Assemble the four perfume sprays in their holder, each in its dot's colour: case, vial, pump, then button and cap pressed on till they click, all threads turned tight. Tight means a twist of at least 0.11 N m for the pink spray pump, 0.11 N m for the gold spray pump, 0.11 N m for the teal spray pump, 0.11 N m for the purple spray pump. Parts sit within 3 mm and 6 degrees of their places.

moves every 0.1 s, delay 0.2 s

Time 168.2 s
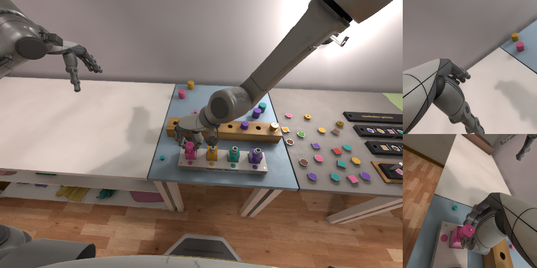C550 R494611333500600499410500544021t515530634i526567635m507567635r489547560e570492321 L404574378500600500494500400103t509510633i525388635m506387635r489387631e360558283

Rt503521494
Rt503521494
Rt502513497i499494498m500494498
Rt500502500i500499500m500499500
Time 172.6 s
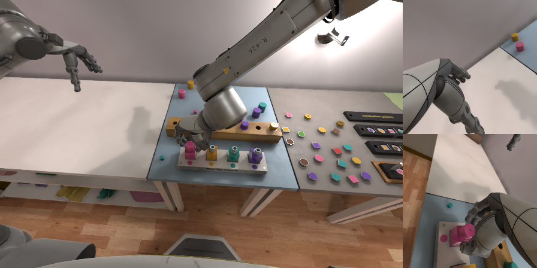C550 R494610333501600500412501547044t514521634i526581636m507581635r489543571e571494322 L404574378500600500494500400103t509510633i525388635m506387635r489387631e359558283

R503499499499484499500
R503499500
hold
Rt500501500i500498500m500499500
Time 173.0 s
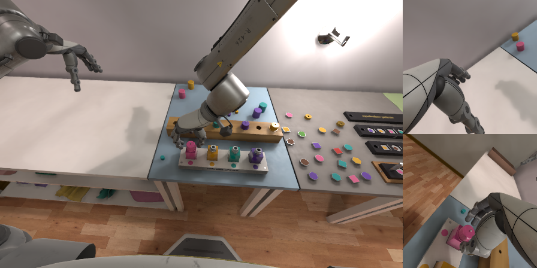C550 R494610333500600500400500506044t514521634i526581636m507581635r489543571e555484315 L404574378500600500494500400103t509510633i525388635m506387635r489387631e360558283

Rt501505500i500495500m500495500
R500499499500501500500t501508500i500492500m500492500
R501499499t502510500i500490500m500490500
R502499499500501501500t502511500i500489500m500489500
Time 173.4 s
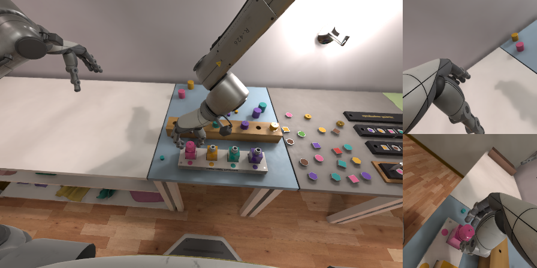C550 R494610333500600500400500507038t514523634i526578636m507578635r489543571e553484314 L404574378500600500494500400103t509510633i525388635m506387635r489387631e360558283

Rt502510500i500494500m500489500
R501500499500501500500t500501499i499498499m500499499
R500500499500506500500t501510497i499495498m500497498r500500499
R500501499500514500500t502518494i498491497m499494496r500500497
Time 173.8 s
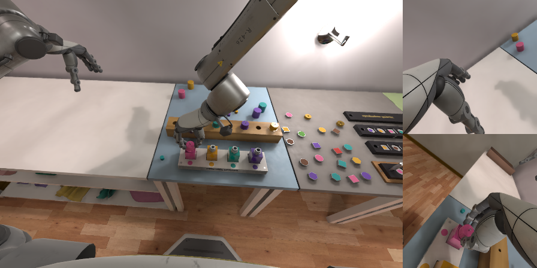C550 R494609333500600500400500508023t515530635i526570636m507569637r489543571e555484315 L404574378500600500494500400103t509510633i525388635m506387635r489387631e359558283

R500501498500528500500t502523493i498489497m499491496
R501501498500543500500t502521493r500500497e554534522
R503500498500553500500t502521493i498488496m500491496r500500497e546545525
R502500499501559501500t502521494m500491497r500500497e514541522
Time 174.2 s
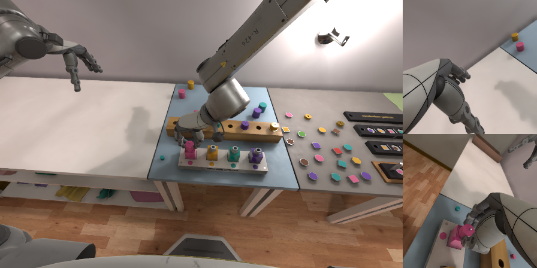C550 R494610333500600500406500535022t515531634i526569636m506569635r489543568e561486317 L404574378500600500494500400103t509510633i525388635m506387635r489387631e360558283

R500500499501562500500t501520494r500500497
R498499499501563500500t501521494r500501497e457518512
R499499498500563500500t502521493r500501497
R500500499501563500500t501521493r500501497e449516505
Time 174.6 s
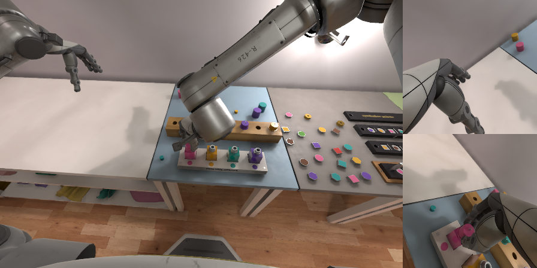C550 R494610333500600499463501593021t515531634i526569635m506568635r489544565e569501325 L404574378500600500494500400103t509510633i525388635m506387635r489387631e359558283

R501500499501562499500t501521493
R501500499500562499500t501521494r500501498
R500500498500563499500t501521494r499502499
R500500499500563499500t501521494e477526504
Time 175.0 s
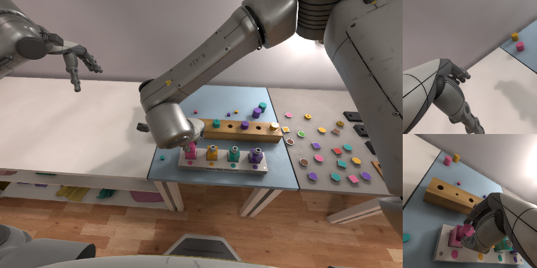C550 R494610334499600500548500588021t515531634i526569635m506568635r489545561e551507328 L404574378500600500494500400103t509510633i525388635m506387635r489387631e360558283

R500500499500562500500t501521493
R500500499500563500500t501521493
R500500499500563500500t501521493
R501500500500562500500t501521493
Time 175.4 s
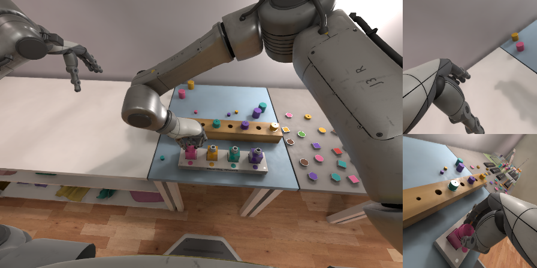C550 R494610333500600500598500518021t515531634i526569635m506568635r488547560e542517329 L404574378500600500494500400103t509510633i525388635m506387635r489387631e360558283

R501500500500562501500t501521493
R501500499500562501500t501521493e528521508
R501500499500563501500t500521493
R501500500500563501500t500521494
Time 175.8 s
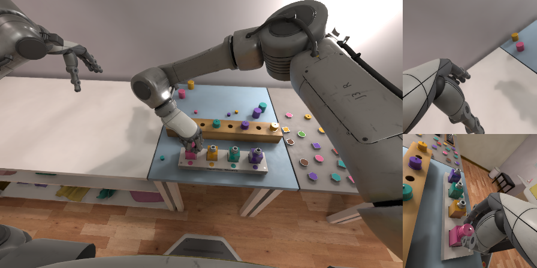C550 R494610333500600500576500435021t515531634i526569635m506568635r488547560e547528332 L404574378500600500494500400103t509510633i525388635m506387635r489387631e360558283

R501500500500562501500t500521494e553517503
R501500499500562501500t500521493
R501499499500562501500t500521493
R501499499500563501500t500522493i499488497
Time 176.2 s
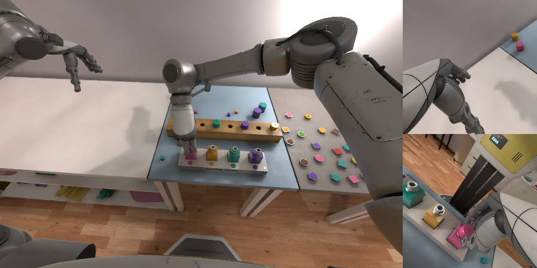C550 R494610333501600500499500400021t515531634i526569635m506568635r488547560e564534335 L404574378500600500494500400103t509510633i525388635m506387635r489387631e359558283

R502500499500563501500t500521493
R501500499501563502500t500521493
R501500499501558502500t500521493
R501499499501549502500t500521493
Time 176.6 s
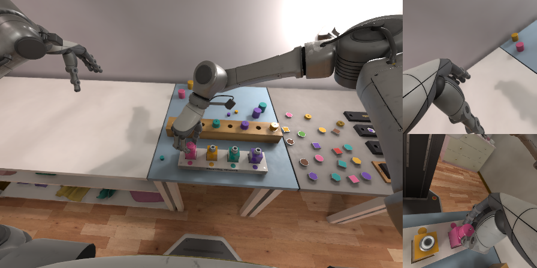C550 R494610333502600499422501438021t515531634i527569636m506568635r488547560e586533332 L404574378500600500494500400103t509510633i525388635m506387635r489387631e359558283

R500499498501541501500t500521493m500493497e487445489
R500499498501537501500t500522493
R500499498501529501500t500522493i497490497m500492497
R501499499501515501500t500522493i497491497
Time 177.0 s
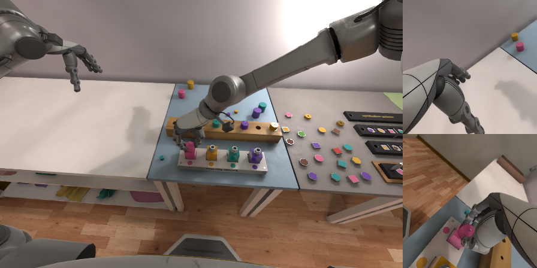C550 R494611333501600499400501500021t515531634i527567635m506568635r488547560e590515327 L404574378500600500494500400103t509510633i525388635m506387635r489387631e359558283

Rt500522493i497492497
Rt500522493
Rt500522493m500490496
Rt500522493
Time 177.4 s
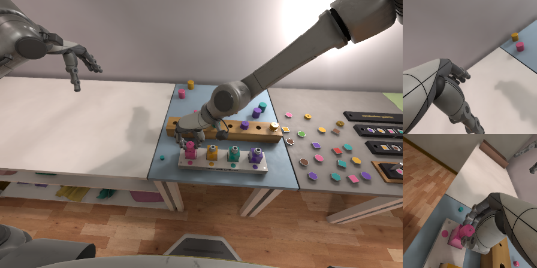C550 R494611333500600499402500519021t515531634i527566635m507569635r488547560e583502324 L404574378500600500494500400103t509510633i525388635m506387635r489387631e359558283

Rt500511497i499496499m500495498
Rt500501500i500501500m499500500
Rt500499500m499501500
R501499499500500500500i500501500
Rm500501500
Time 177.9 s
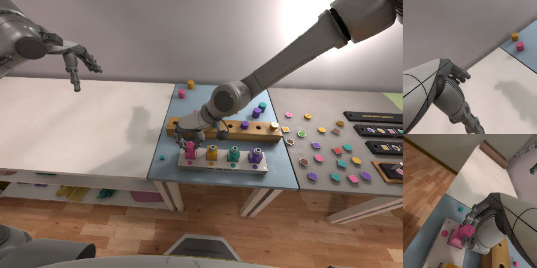C550 R494611333500600500402500519022t515530634i527567635m507570635r488547560e582502324 L404574378500600500494500400103t509510633i525388635m506387635r489387631e359558283

R501499499t500500499i500501500m500501500
R501498499t499496500i500505500m500505500
R500497499500499500500t499492500i500512500m500508500r500498505
R501493499500497500500t498490500i499513500m500511500r501497507
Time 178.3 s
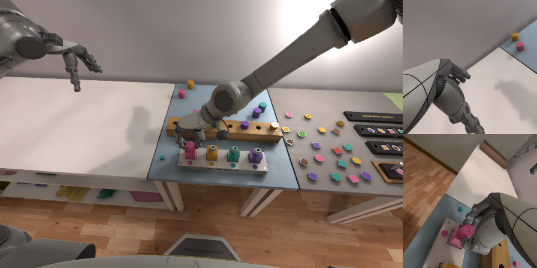C550 R494610333500600500402500518025t515528634i527569635m506571635r488547560e583502324 L404574378500600500494500400103t509510633i525388635m506387635r489387631e359558283

R501487499500495500500i499510500m500509500r501497507
R501485499501484500500r500499506
R502487501500467500500t500499500r500500504
R505491504500453500500e525566515
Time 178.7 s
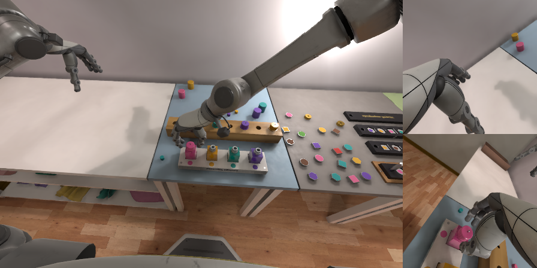C550 R494608333500600500401500515047t513519634i526582635m506582635r489544567e585503324 L404574378500600500494500400103t509510633i525388635m506387635r489387631e359558283

R508492507499446500500
R507493507499444500500r500500501
R506495507499443500500
R506496508500443500500
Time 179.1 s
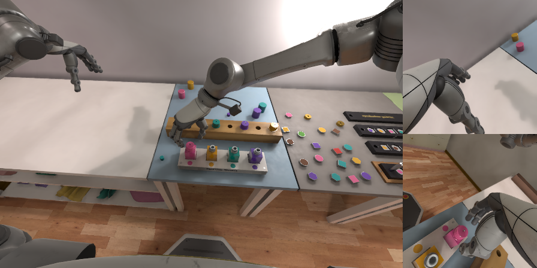C550 R495604335500600501409501458050t513518634i526584635m506584635r489544571e593523328 L404574378500600500494500400103t509510633i525388635m506387635r489387631e359558283

R508497508500443500500
R509497509500443499500
R509498509500443499500
R508498509501443499500
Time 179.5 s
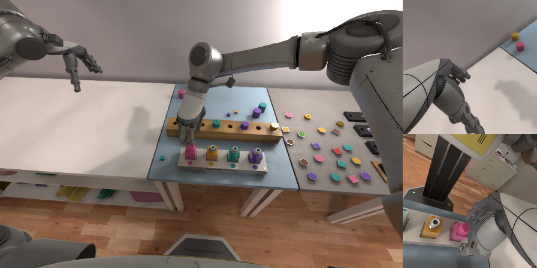C550 R498602339499600500467500406050t513518634i526584635m506584635r489544571e580532333 L404575378500600500494500400103t509510633i525388635m506387635r489387631e359558283

R508499509501443499500
R509499510501443498500e460480496
R510500510501443498500e465471493
R510499510501443499500e475470492
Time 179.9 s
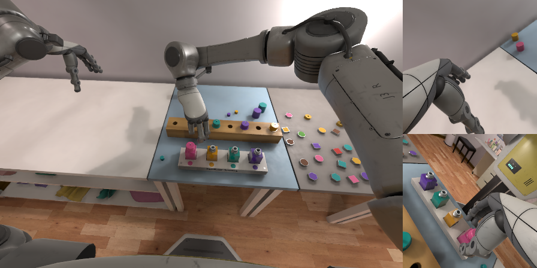C550 R501602343498600500545501411050t513518634i526584635m506584635r489544571e563530334 L404574378500600500494500400103t509510633i525388635m506387635r489387631e359558283

R510499510501442499500
R511500512501443499500
R512500513501443499500
R512501513501443499500
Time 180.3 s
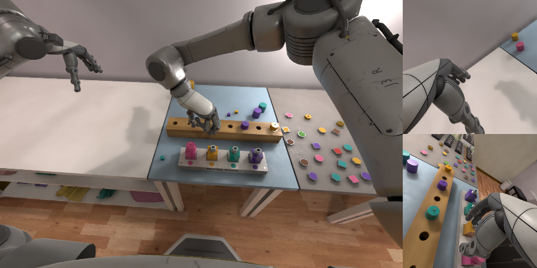C550 R505602348499600499595501470050t513518634i526584635m506584635r489544571e554519332 L404574378500600500494500400103t509510633i525388635m506387635r489387631e360558283

R512501513501443500500
R513502514501443500500
R514502515501442500500
R515504516501444500500
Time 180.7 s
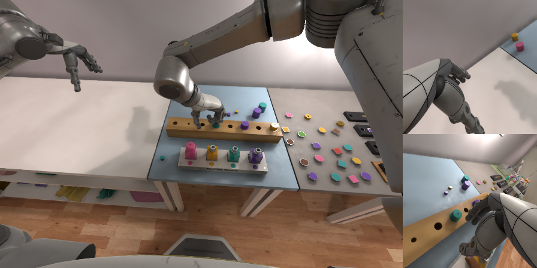C550 R510603354500600499588501547050t513518634i526584635m506584635r489544571e560510329 L404574378500600500494500400103t509510633i525388635m506387635r489387631e360558283

R515506516501447500500
R515507516501455500500
R514507515500467501500
R511506511500480501500
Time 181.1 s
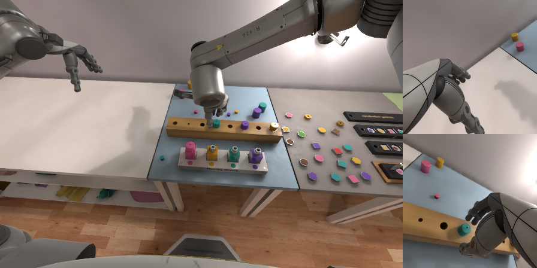C550 R515605361500600500529500596050t513518634i526584635m506584635r489544571e579507327 L404574378500600500494500400103t509510633i525388635m506387635r489387631e359558283

R506503506501490501500
hold
R501499498
hold
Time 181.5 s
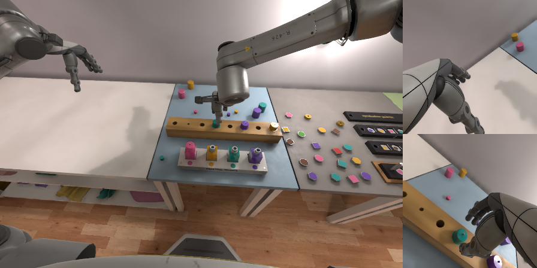C550 R518607366500600500496500600050t513518634i526584635m506584635r489544571e591509324 L404574378500600500494500400103t509510633i525388635m506387635r489387631e359558283

R501502499t501503500i499496500m500496500
R501508499t501505500i499495500m500495500
R501513498i500495500m500495500
R501515498t501504500i500495500m500495500
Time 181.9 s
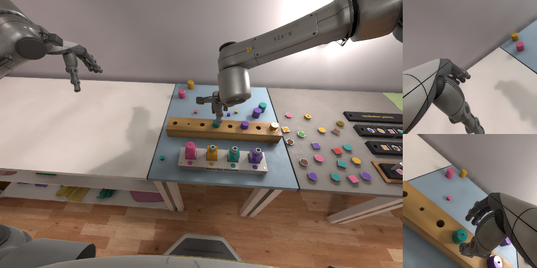C550 R519607366500600500496500600049t513518634i526583635m506583635r489544571e591509325 L404574378500600500494500400103t509510633i525388635m506387635r489387631e359558283

R501513499500500500500t501503500i500495500m500495500
R501510499t501503500i500495500m500495500
R500506499t501503500i500495500m500495500
Rt501503500i500495500m500495500
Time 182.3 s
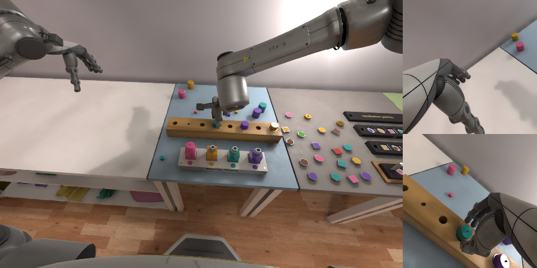C550 R519613366500600500496500600036t514524634i526576635m506576635r489544571e591513326 L404574378500600500494500400103t509510633i525388635m506387635r489387631e359558283

Rt501504500i500495500m500495500
Ri500495500m500495500
Rt501504500i500495500m500495500
Ri500498499m500498499e493493500
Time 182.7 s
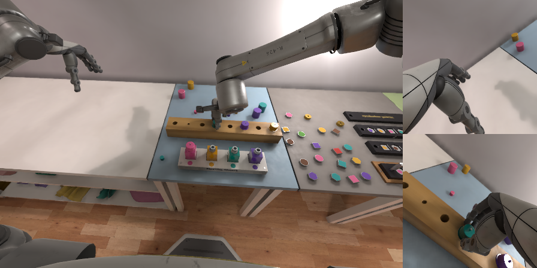C550 R519615366500600500496500600027t515527634i526570635m506570636r489544571e590514327 L404574378500600500494500400103t509510633i525388635m506387635r489387631e359558283

Rt501512497i499496498m500496497r500500498e481480498
Rt502520494i498492497m500492496r500500497e471471496
Rt502522494i498490497m500491496r500500497e466469495
Rt502520494i498489497m500490496r500500497e463470494
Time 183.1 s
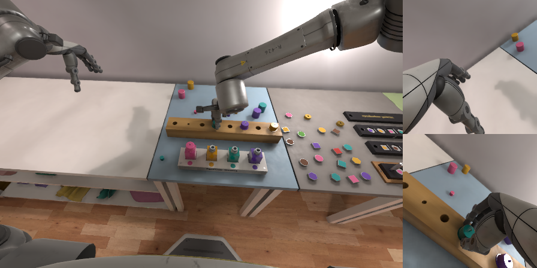C550 R518615366500600500496500600024t515528634i526568635m506568635r489544571e587510326 L404574378500600500494500400103t509510633i525388635m506387635r489387631e359558283

R501495499t501520494r500500497e467473492
R501487499t501520494r500500497e482479491
R501478499t501520494r500500497e496481490
R502471499t501520494r500501497
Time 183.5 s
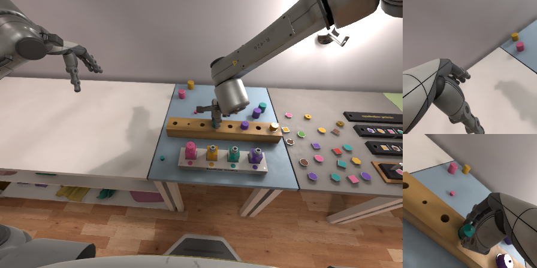C550 R519615366500600500496500600022t515530634i525568635m507568635r489544567e574498323 L404574378500600500494500400103t509510633i525388635m506387635r489387631e359558283

R503468493500498500500t501520494r500501497
R508469481500494500500t501520494r500501497
R513471469500485500500t501520494
R517476460499471500500t501520494r500501498e539477471
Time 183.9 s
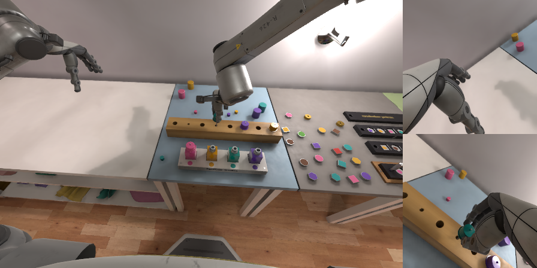C550 R519604365500600500495500600022t515530634i525568635m507568635r489545563e574489318 L404574378500600500494500400103t509510633i525388635m506387635r489387631e359558283

R517481459499460500500t501520494e539479469
R514488465499456500500t501520494r500502499e519477471
R510492473500456500500t501520494
R508493478501455501500t501520494e448464479
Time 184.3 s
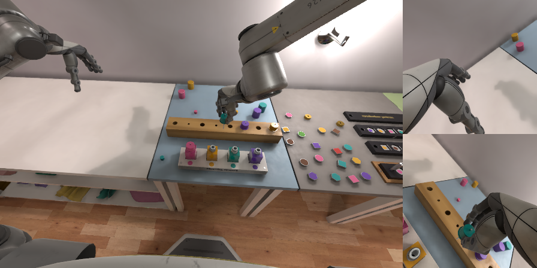C550 R525594351500600500460500592022t515530634i525568635m507568635r489546560e589479307 L404574378500600500494500400103t509510633i525388635m506387635r489387631e359558283

R508493479500453501500t501520494e459477488
R510498475498450499500t501520494e481494499
R512501478499451498500t501520494
R512502482499452499500t501520494
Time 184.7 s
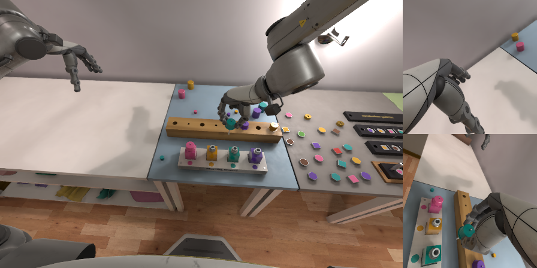C550 R528591342499600502413498549022t515530634i525568635m507568635r489547560e580467298 L404574378500600500494500400103t509510633i525388635m506387635r489387631e360558283

R508502484499454499500t501520494
R505502487500460499500t501520494
R504502490500469500500t501520494
R503501494500482500500t501520494
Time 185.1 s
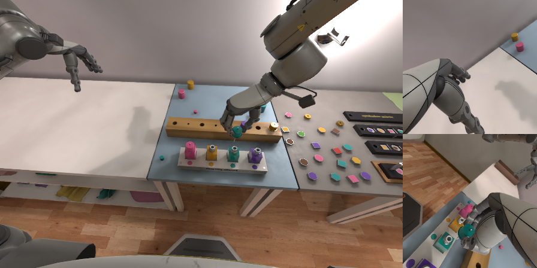C550 R532591334500600500401500484022t515530634i525568635m507568635r489547560e578469300 L404574378500600500494500400103t509510633i525388635m506387635r489387631e359558283

R502500497499493500500t501520494
R501499499t501520494
Rt501520494
Rt501520494m499490497
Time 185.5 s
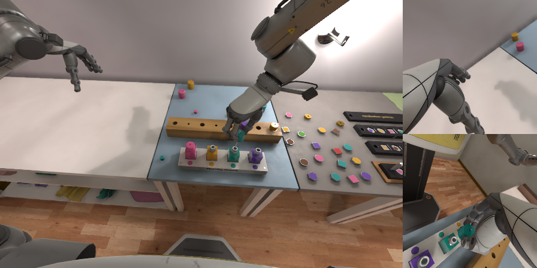C550 R533592331500600500410500455022t515530634i525568635m507568635r489547560e577471303 L404574378500600500494500400103t509510633i525388635m506387635r489387631e359558283

R500505498t500520494
R500510497t500520494
R501513498t500520494
R501514499t500520494
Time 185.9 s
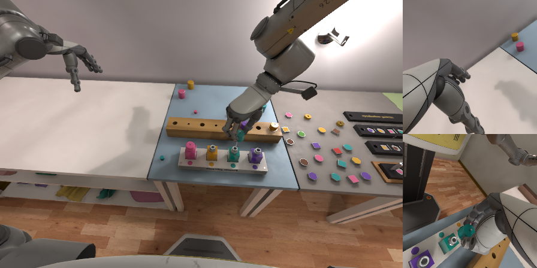C550 R533592331500600500410500456021t515530634i525568635m506568635r489547560e576472303 L404574378500600500494500400103t509510633i525388635m506387635r489387631e359558283

R501518500501500500500t500520494
R501523500t500520494
R501523499t500520494i499489497
R501520500t500520494
